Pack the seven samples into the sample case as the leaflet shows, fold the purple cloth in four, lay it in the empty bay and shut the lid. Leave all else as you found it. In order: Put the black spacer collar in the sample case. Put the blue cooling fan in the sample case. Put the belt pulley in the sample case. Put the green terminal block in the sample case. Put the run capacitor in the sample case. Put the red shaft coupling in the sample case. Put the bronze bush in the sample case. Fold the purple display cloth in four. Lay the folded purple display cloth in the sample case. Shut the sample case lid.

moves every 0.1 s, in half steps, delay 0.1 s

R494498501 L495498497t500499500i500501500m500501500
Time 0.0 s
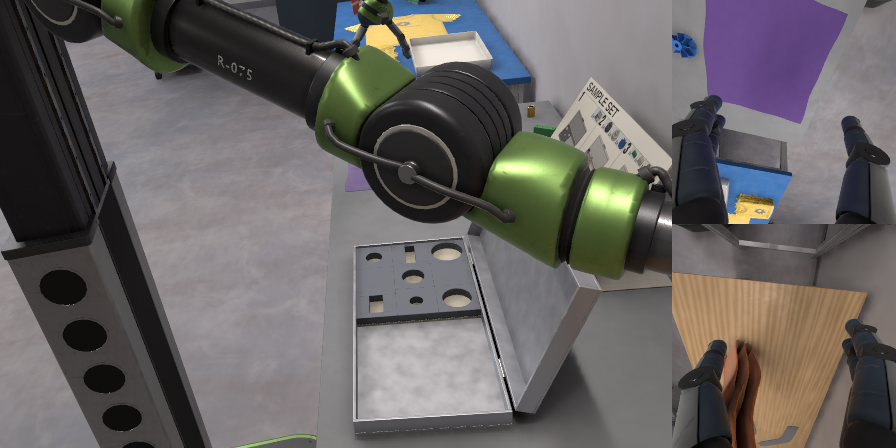C532 R567624314500600500599500515126t500425646i512574647m488574647e512553362 L516624650500600500401500485126t500575645i512426647m488426647e479553588

L483510500500508500500t500491500i500509500m500509500
L464528507500518500500t500488500i500512500m500512500
L438548508503532499500t500489500i500511500m500511500
L416556505504542501500t500489500i500511500m500511500
L398556493506548499500t500489500i500511500m500511500
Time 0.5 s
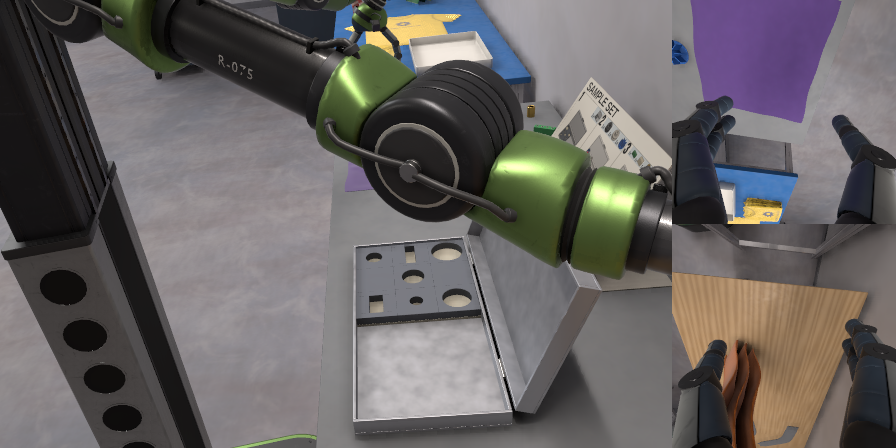C532 R567624313500600500599500515126t500425646i512574647m488574647e513552362 L510629652500600501400500497108t500563646i512438647m488438647e475561586

L388540476507550500500t500489500i500511500m500511500
L380524459509550501500t500489500i500511500m500511500
L376506441511548502500t500489500i500511500m500511500
L372494429512548501500t500489500i500511500m500511500
L368488421511548498500t500499500i500500499m500500499
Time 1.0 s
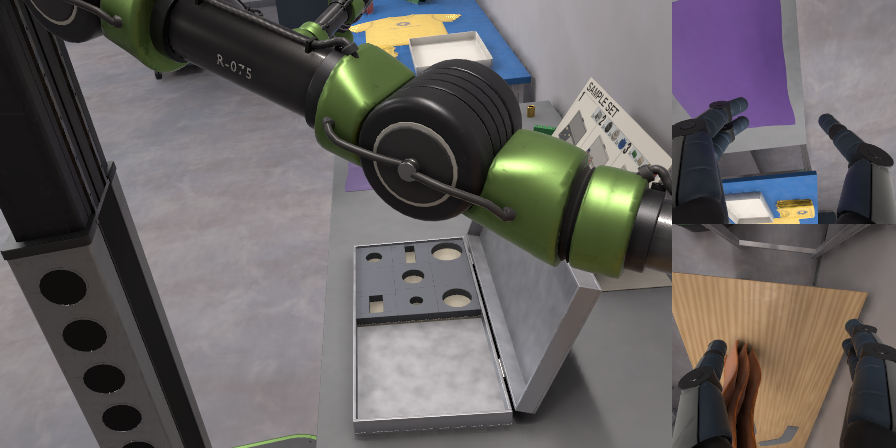C532 R567624313500600500599500515126t500425646i512574647m488574647e513552362 L484636643501600507406499535071t500545646i512456647m488456647e452597564

L367488418511550495500t500493499i500506499m500506499
L367488418511552495500t500498500i500502500m500502500
L370490420510554492500t500495499i500505500m500505500
L379490429508552491500t500493499i500505500m500505500
L391492437507546490500t500482497i500514499m500514499
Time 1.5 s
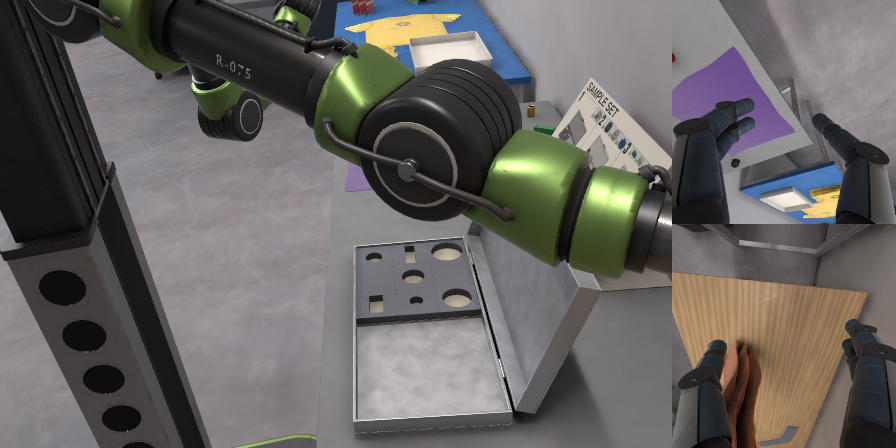C532 R567624313500600500599500515126t500425646i512574647m488574647e513552362 L458633627510599512426499567060t500539645i512461646m488461646e430612537

L413494450506536492500t500497500i500502500m500502500
L434496462505528493500t500504501
L462498478502518497500
hold
L494500498
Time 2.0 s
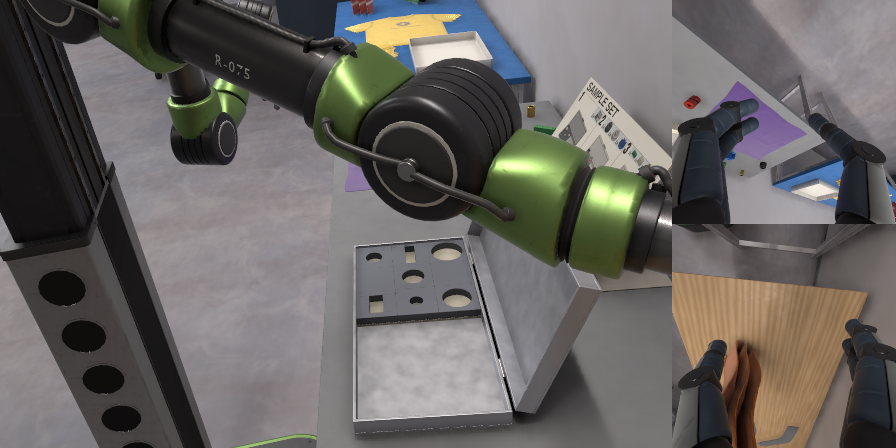C532 R567624313500600500599500515126t500425646i512574647m488574647e513552362 L445632619516598513441500580056t500537645i512464646m488464646e423614523

hold
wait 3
L496500502
L495502504
L493502503
hold
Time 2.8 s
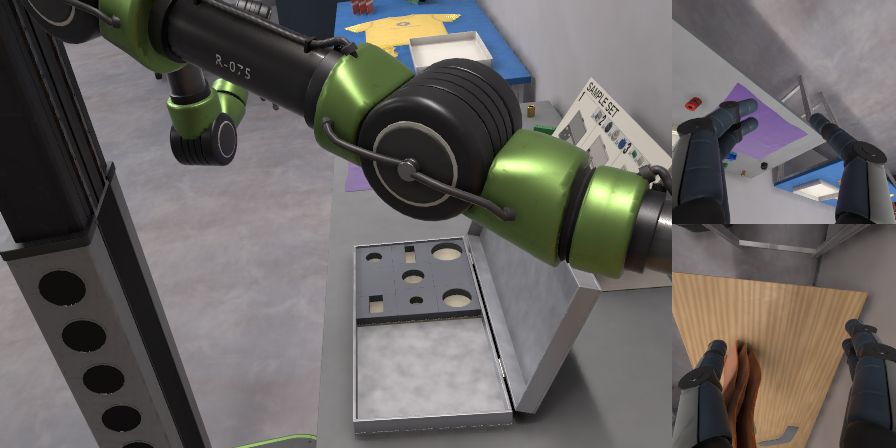C532 R567624313500600500599500515126t500425646i512574647m488574647e513552362 L445632619516598512441500580057t500538645i512464646m488464646e423614523

hold
hold
hold
L499500502 B500504497
B499510490
B498519481
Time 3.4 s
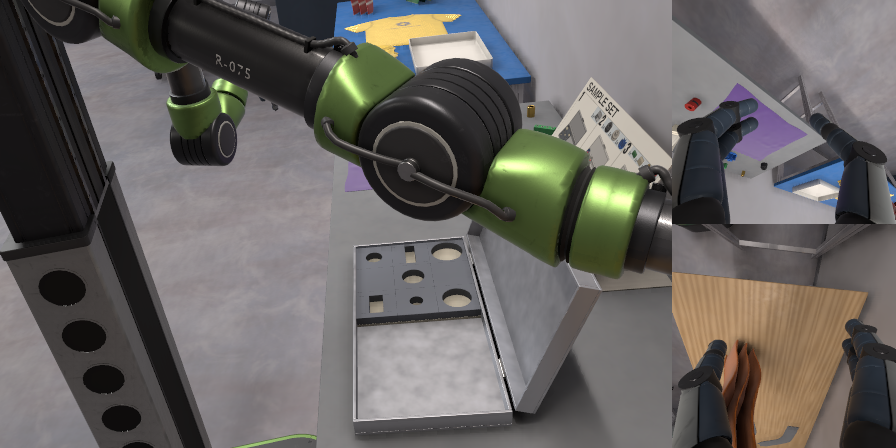C532 R566624313500600500599500515126t500425646i512574647m488574647e511552363 L445632619516598513441499581057t500538645i512464646m488464646e424614524

B498528474
R493492510 B498536467
B497543459
B497550452
B497557446
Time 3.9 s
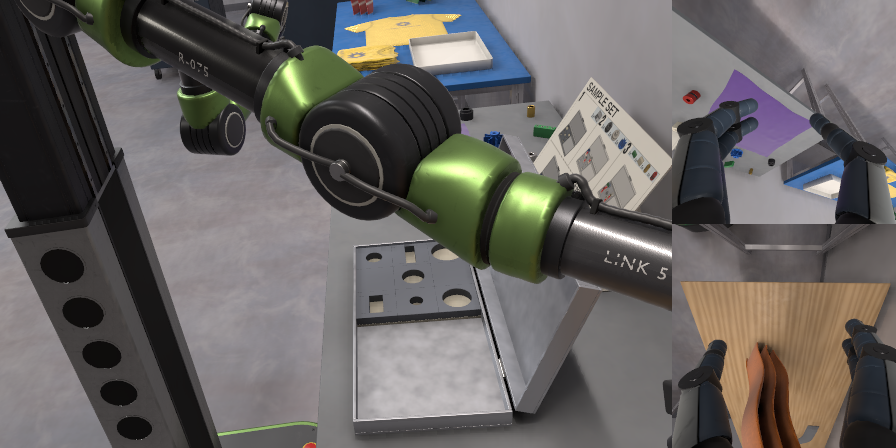C532 R545624313500600500600500503126t500425646i512574647m488574647e494552370 L460632631518598510451500587057t500538645i512464646m488464646e428614541

B498562441
B498566437
B498569434
B497572431
B497575429
